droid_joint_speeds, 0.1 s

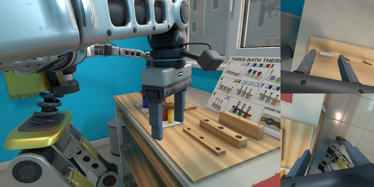R joints 116 88 -107 127 -84 96 -90, 314 -355 172, 0 0 -100, -77 -63 0, 80. L joints 90 66 -101 72 -92 61 -163, 543 490 90, 34 5 -94, 17 -99 0, 52. Torso joints 366. Base. Camera 203 -647 325, 17 95 -26, 98 -19 -5

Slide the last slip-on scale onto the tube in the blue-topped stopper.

[0.00, -0.01, 0.00, 0.00, 0.00, 0.00, 0.00, 0.27, -0.15, -0.04, -0.02, -0.06, -0.01, -0.16, 0.05, 0.52, 0.000, 0.000, 0.000, 0.00]
